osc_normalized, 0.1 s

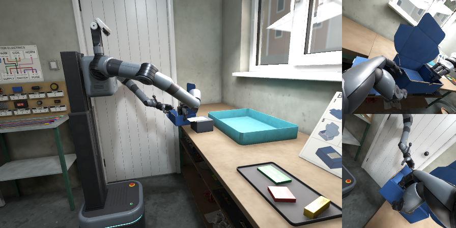R 564 -108 856, -4 20 -98, -24 95 21, 29, tips 17 24 123, 26 70 125, 6 69 124, -13 41 75. L 510 148 851, 4 -93 -37, -100 -5 2, 41, tips 17 -18 123, 26 -75 124, 6 -75 124, -13 -40 66. Base. Camera 273 -1329 1192, 16 96 -23, 98 -18 -6

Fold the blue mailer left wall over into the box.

[0.000, 0.000, 0.000, 0.000, 0.000, 0.000, 0.40, 0.000, 0.000, 0.000, 0.000, 0.000, 0.000, 0.000, 0.000, 0.000, 0.000, 0.004, -0.015, 0.000, 0.000, 0.000, 0.000, 0.000, 0.000, 0.13, 0.000, 0.000, 0.000, 0.000, 0.000, 0.000, 0.000, 0.000, 0.000, 0.000, 0.000, 0.000, 0.000, 0.000, 0.000]
